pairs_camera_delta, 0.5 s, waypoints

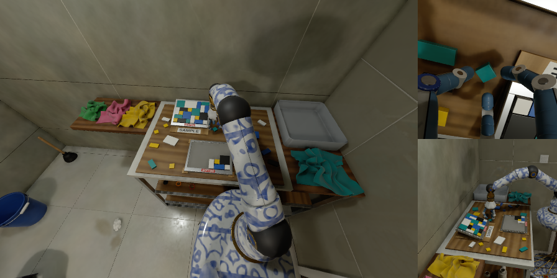R 38 -82 879, 0 60 80, -94 -27 21, 43, tips 0 -29 146, 25 15 147, -25 15 147. Base. Head 6 53. Camera 703, 0 -60 -80

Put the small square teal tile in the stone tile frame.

position x=-1 y=+16 z=+20 grip=+1 thumb thumb_x=+0 thumb_y=+0 thumb_z=+0 index index_x=+0 index_y=+0 index_z=+0 middle middle_x=+0 middle_y=+0 middle_z=+0 | base forward=+0 left=+0 turn_left=+0.0
